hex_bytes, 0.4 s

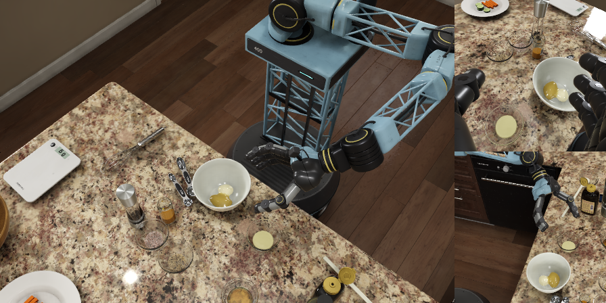R 56 986 603, -88 48 -2, -3 -2 100, 119, tips 0 -73 176, 30 70 178, 0 70 178, -30 70 178. Camera 2154, -3 81 58, 100 3 0

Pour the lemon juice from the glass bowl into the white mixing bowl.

41166986E85C6D86FB372800800800800800800800800800800800800
